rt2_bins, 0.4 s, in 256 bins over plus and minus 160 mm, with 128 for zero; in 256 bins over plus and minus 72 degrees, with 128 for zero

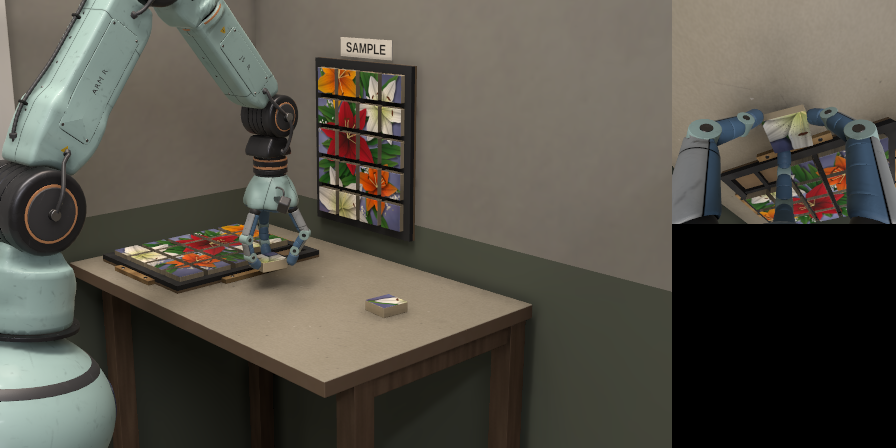R 422 55 53, -1 1 -100, -59 81 1, 56, tips 0 -35 146, 31 18 146, -32 19 147. Base. Camera -568 -1231 542, 64 72 -26, 75 -67 -1

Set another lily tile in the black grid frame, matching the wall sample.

0 139 147 137 128 133 65 181 128 128 128 128 128 128 128 128 128 128 128 128
